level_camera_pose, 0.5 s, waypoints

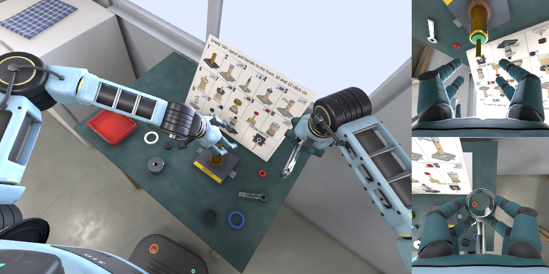R 293 508 281, 18 95 24, 79 0 -61, 40, tips 19 -27 130, 19 29 131, -19 14 129, -19 -13 128. L 83 581 324, 58 78 23, -36 0 93, 61, tips 19 39 131, 19 -38 131, -19 -38 131, -19 38 131. Base. Camera 757, 4 87 49, 100 -5 0
R573627320518595524579500439040t500500500i500500500m500500500r500500500 L521645331558578523464500593061t500500500i500500500m500500500r500500500 B500500500

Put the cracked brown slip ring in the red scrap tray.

R574626320519595524579500439026t500527490i501460481m501473484r501525486 L521678330559577524462500593061
